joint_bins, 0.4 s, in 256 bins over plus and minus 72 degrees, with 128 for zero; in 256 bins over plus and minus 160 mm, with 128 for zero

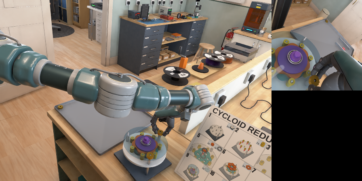R joints 79 60 -93 45 -55 98 57, 501 -462 122, -1 -1 -100, -28 96 -1, 17, tips 16 31 124, 24 63 125, 7 63 125, -10 42 56, -22 42 51. Torso joints 773. Base. Camera -46 -775 659, 65 56 -51, 70 -70 12

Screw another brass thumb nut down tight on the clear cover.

126 155 126 168 133 73 196 7 128 128 128 128 128 128 128 128 128 128 128 128 128 128 128 128 128 128 128
